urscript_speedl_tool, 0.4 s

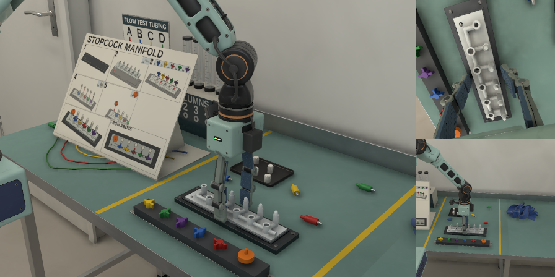R 46 485 797, -1 100 0, 69 1 73, 64. Base. Camera 520, 0 40 92, 100 1 0

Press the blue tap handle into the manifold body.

speedl(in_tool([-0.009, -0.060, -0.089, 0.00, 0.00, -0.44]), a=5)
rq_move(167)
set_base([0.000, 0.000, 0.000])
